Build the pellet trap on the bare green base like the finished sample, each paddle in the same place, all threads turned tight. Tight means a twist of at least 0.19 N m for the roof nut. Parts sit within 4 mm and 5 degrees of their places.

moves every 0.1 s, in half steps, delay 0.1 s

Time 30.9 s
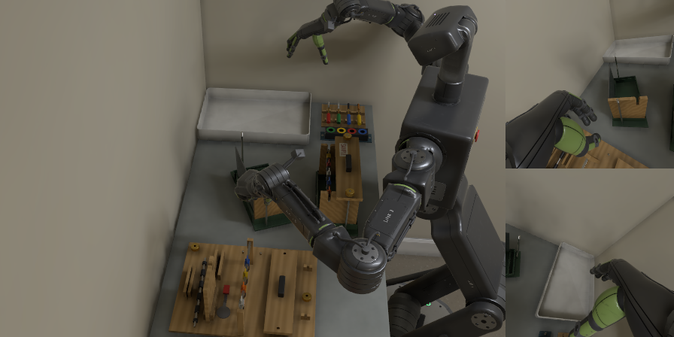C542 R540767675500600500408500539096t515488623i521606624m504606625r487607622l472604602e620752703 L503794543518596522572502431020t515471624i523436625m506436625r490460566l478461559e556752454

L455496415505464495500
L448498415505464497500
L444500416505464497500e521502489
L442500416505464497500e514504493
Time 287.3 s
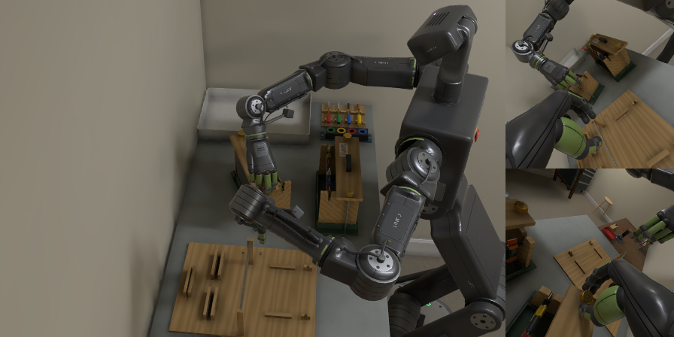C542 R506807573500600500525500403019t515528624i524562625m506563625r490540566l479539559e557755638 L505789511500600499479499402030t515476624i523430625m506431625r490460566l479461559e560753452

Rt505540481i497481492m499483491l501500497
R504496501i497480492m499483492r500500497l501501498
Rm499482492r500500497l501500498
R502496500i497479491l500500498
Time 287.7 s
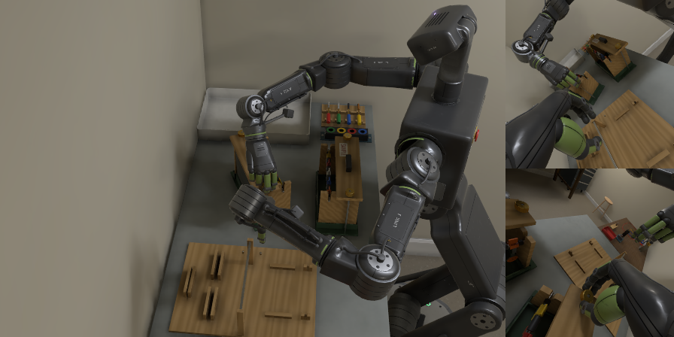C542 R506807573500600500525500403015t515531624i523562625m504561624r490540562l479540556e557755639 L505789511500600499479499402030t515476624i523430625m506431625r490460566l479461559e560753452

R502496500500502502500t505537482i498480492m501484492r500500497l500500498
R504496501500512502500t504534484i498481492m502486493l500500498
R506496501500522500500t504532486i498483493m502487494r500501497l500501498
R506496501500530500500t503529488i497485494m502488495l500501498
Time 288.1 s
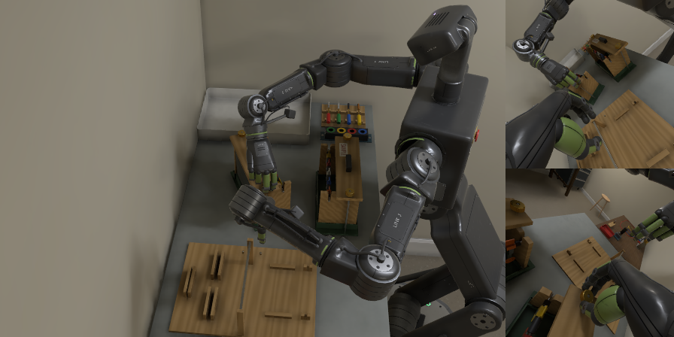C542 R506807573499600499520500402015t514531624i524561625m505561624r490540559l479540553e558755640 L505789511500600499479499402030t515476624i523430625m506431625r490460566l479461559e560753452

R508496502500532500500t504527489i497486495m501488495
R508496502500532500500t505525491i497488496m500489495r499501499l500501499
R506496499500530500500t506523492l500501499
R506496501500520500500t508522492i498489496
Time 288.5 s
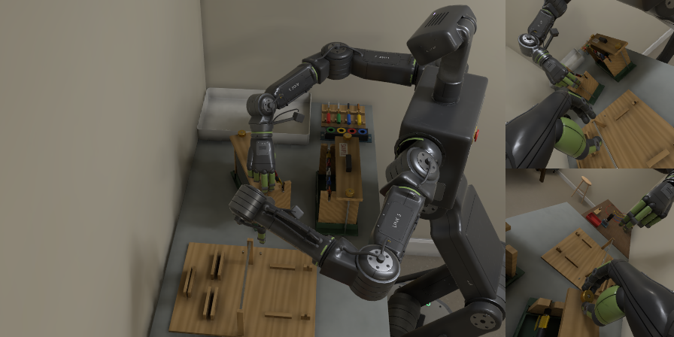C542 R507807573500600499497499400015t510531623i524560625m506563625r490541557l478541552e559753647 L505789511500600499479499402030t515476624i523430625m506431625r490460566l479461559e560753452

Rt509522493i498491497m499489495r500501499
Rt510521493
Rt511523492i497490496m499487494r500502499
Rt508518494i498492497m500490496r500501500
Rt503506499i499497499m500497499r500499500
R504496501t500499500i501501500m500501500r500499500
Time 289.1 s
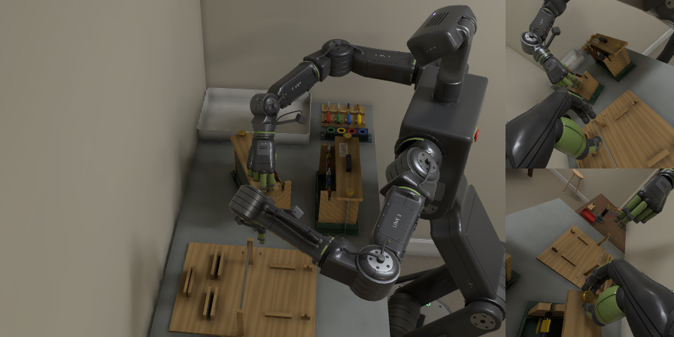C542 R507807573500600499491499400016t510531623i524560625m506564625r490543556l478542551e560751649 L505789511500600499480499402030t515476624i523430625m506431625r490460566l479461559e560753452

Rt500497500i500503500m500503500
Rt500495500i500505500m500505500
Rt503494500i500508500m500506500r500499504l500498504
Rt504496500i500506500m500504500l500499503
Rt505498500m500501500r500499507l501498506
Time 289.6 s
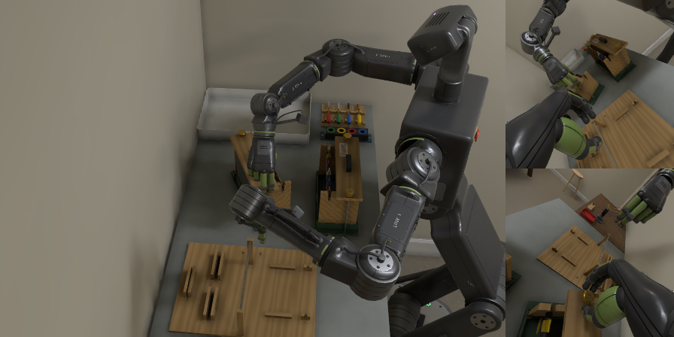C542 R507806573500600499491499400026t510526624i524565625m506569625r490542557l478541552e560751649 L505789511499600499479499402030t515476624i523430625m506431625r490460566l479461559e560753452

R502498500500498500500t503500501
R500498502500484500500r500500504l500500503
R500498502500470500500r500500502l500500502
R500500502500452502500r500500502l500500502
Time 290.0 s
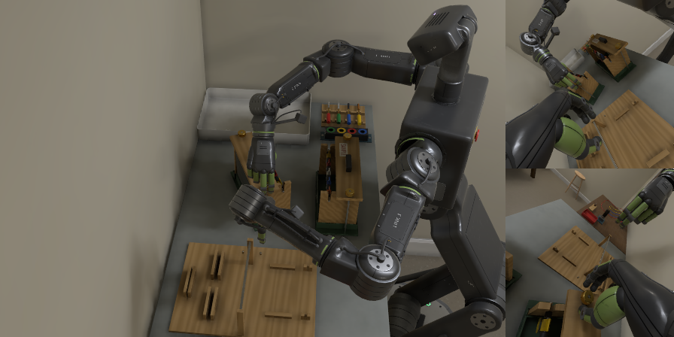C542 R507806573500600500496500400030t514524624i524569625m506570625r490541564l479539558e560752648 L505789511500600499479499402030t515476624i523430625m506431625r490460566l479461559e560753452

R502498500500442500500t501500500
R502498499500446500500
R502498499500460500500
R504498501500478500500
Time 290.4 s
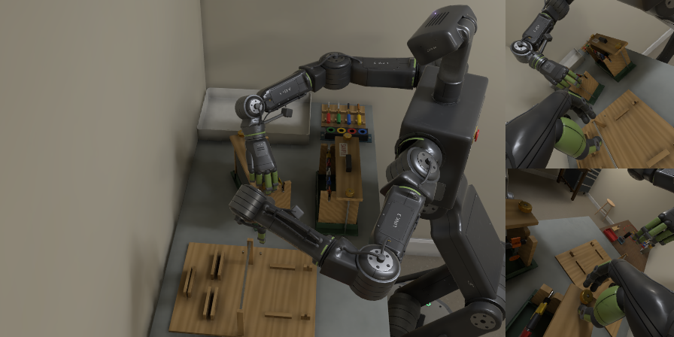C542 R506807573500600499533499405030t515524625i524569625m506570625r490541566l478539559e557755636 L505789511500600499479499402030t515476624i523430625m506431625r490460566l479461559e560753452

hold
hold
hold
Rt500506500i499496500m500495500
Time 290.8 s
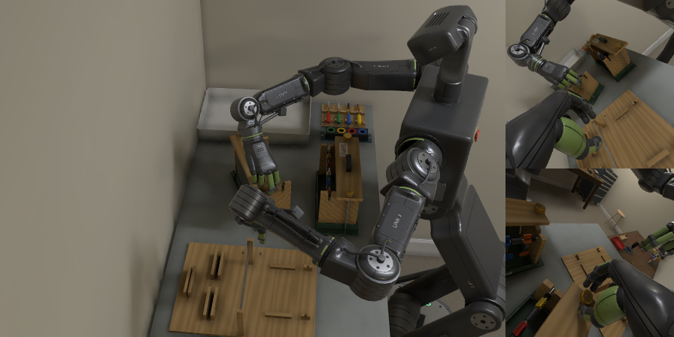C542 R506807573500600499542499409030t515524625i524569625m506570625r490541566l478539559e557755632 L505789511500600499479499402030t515476624i523430625m506431625r490460566l479461559e560753452

hold
Rm500495500
Rt500500499i500496500m500495500
Rt500500499m500495500
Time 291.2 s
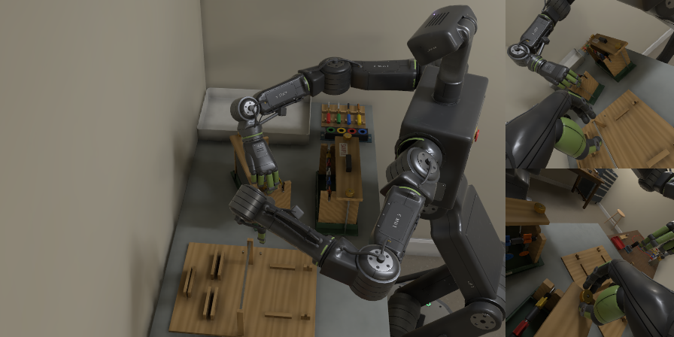C542 R506807573500600500541500409022t515528625i523565625m506565625r490541566l478539559e557755631 L505789511500600499479499402030t515476624i523430625m506431625r490460566l479461559e560753452

Ri500496500
Rt501509498i500498499m500497498
Rt502525492i499491497m500490495r500500498l501500498
Rt504539483i497484493m499484491r500500497
Rt505540480i497481492m499482490l501500497
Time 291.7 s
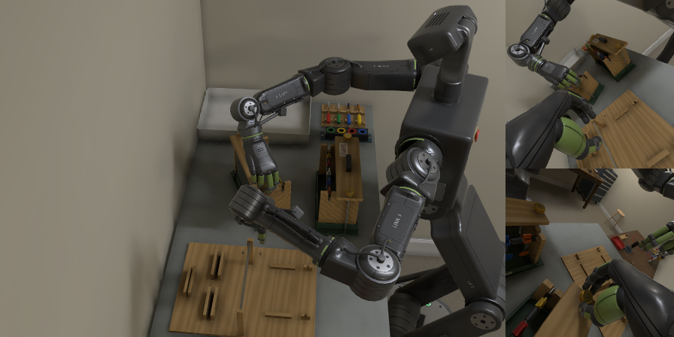C542 R506807573500600500541500409018t515529624i524563625m506562625r490541565l479539559e557755631 L505789511500600499479499402030t515476624i523430625m506431625r490460566l479461559e560753452

R506496501t505539481i497480492m499481491r500500497
Ri497479492r500500497l501500498
R506496501501500502500l500500498
Rt506536482i496481492m504485492r500500497l500500498
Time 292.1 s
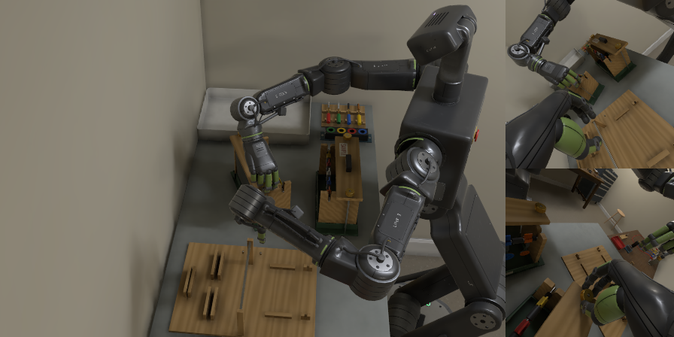C542 R506807573500600500541500409013t514532623i525562625m501559624r490540562l479539556e557755632 L505789511500600499479499402030t515476624i523430625m506431625r490460566l479461559e560753452

R504496501500502500500t505533484i497482493m505486493l500500498
R504496501500516500500t503529488i497485494m504488494r500501497l500501498
R508496502500534500500t502527490i497486495m501488495l500501498
R511496505500544500500t502526490m500489495r500501498l500501498
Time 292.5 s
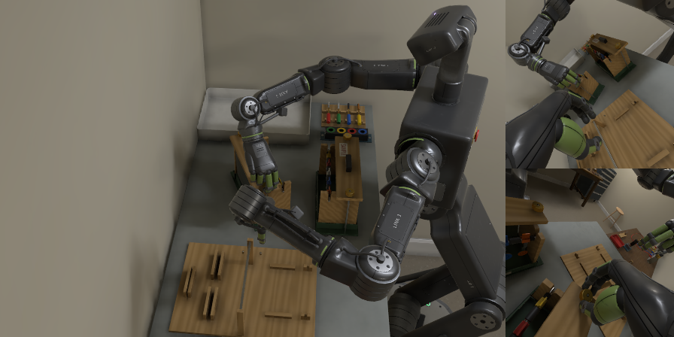C542 R506807573499600500537500407015t516531624i525563625m506560624r490540559l479540553e557755634 L505789510500600499480499402030t515476624i523430625m506431625r490460566l479461559e560753452

R511496505500548500500t502524491i498488496m500490496
R510498502500550500500t505521492i498489496r499501499l500501499
R508496500498546500500t507520493i498490497
R508496502498528500500t509521493m500487494r499501499
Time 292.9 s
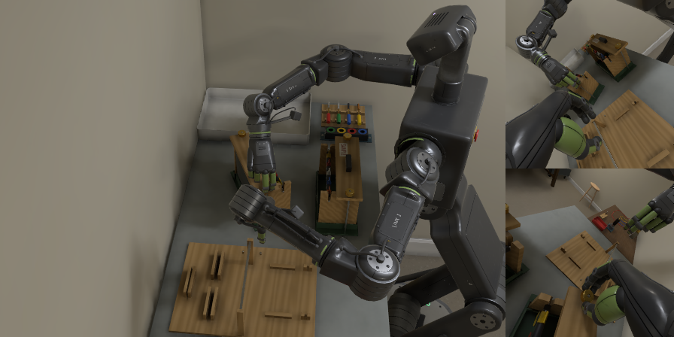C542 R507807573499600500504500400015t510532623i524561625m506563625r490541557l478541551e559753646 L505789511500600499479499402030t515476624i523430625m506431625r490460566l479461559e560753452

R506496501500512500500t511523492i497490497m499485494r500501499
Rt512523492i497490496m499485493
hold
Rt510518494i498493497m500489495
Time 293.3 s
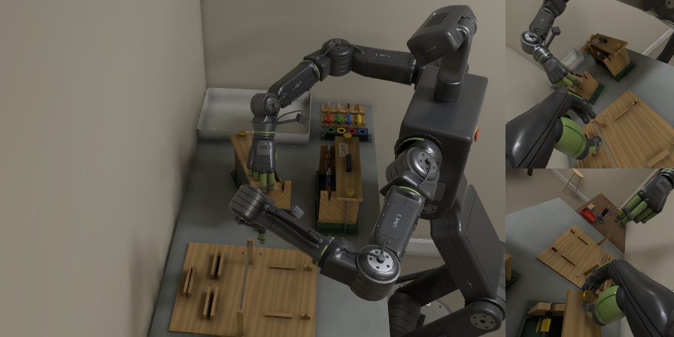C542 R507806573499600500491500400015t509532623i523560625m506563625r490543556l478541551e560751650 L505789511500600499479499402030t515476624i523430625m506431625r490460566l479461559e560753452

Rt503506499i500498500m500496499
Rt500499500i500501500m500501500
Rt500497500i500503500m500503500
Rt500495500i500505500m500505500
Rt504487500i500514500m500512499r500498504l500500503
Rt505489500m501510499r500499504l500499503
